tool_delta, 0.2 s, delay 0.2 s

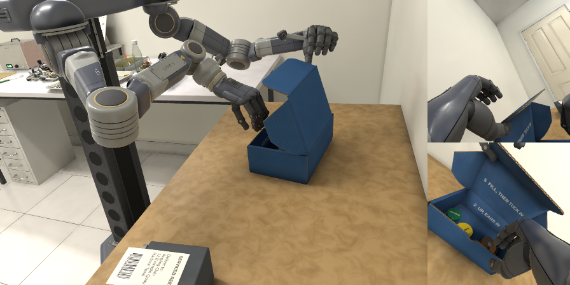R 59 373 793, 18 98 -9, 88 -20 -44, 26, tips 15 26 125, 21 67 126, 4 68 125, -12 67 122, -28 70 109. L 220 233 841, -31 49 -81, -6 84 53, 48, tips 15 -16 124, 21 -78 125, 4 -79 126, -12 -79 122, -27 -81 109. Base. Camera 1246, -6 46 88, 99 12 0

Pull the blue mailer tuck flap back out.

R519503500500500501499t500500499i500499500m500499500l500500500 L500500500500500500498t500498500i500499500m500499500r500500500l500500500 B500500500
